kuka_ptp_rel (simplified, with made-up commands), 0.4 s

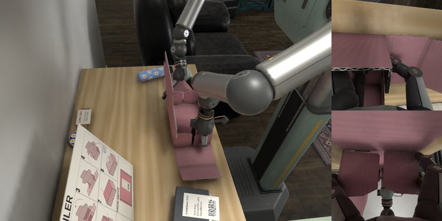R joints 59 49 -112 89 -19 24 -63, 407 -123 44, -8 75 -66, -99 -15 -5, 126, tips 0 -103 124, 23 63 148, 0 102 129, -23 71 146. L joints 71 22 -120 99 -61 -24 76, 383 130 25, 1 9 -100, 0 100 9, 0, tips 0 3 141, 23 -53 145, 0 -12 146, -23 -32 148. Torso joints 873. Base. Camera 618 734 852, -10 -69 -72, -99 11 3

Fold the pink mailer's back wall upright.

R: PTP_REL {A1 -1.44, A2 0.15, A3 0.00, A4 -0.14, A5 3.09, A6 -1.87, A7 -3.14}
R: SET_index({index_x 0.0, index_y -2.5, index_z -0.1})
R: SET_ring({ring_x 0.0, ring_y 4.3, ring_z -1.7})
L: PTP_REL {A1 0.00, A2 -0.03, A3 0.01, A4 -0.14, A5 0.01, A6 0.11, A7 -0.09}
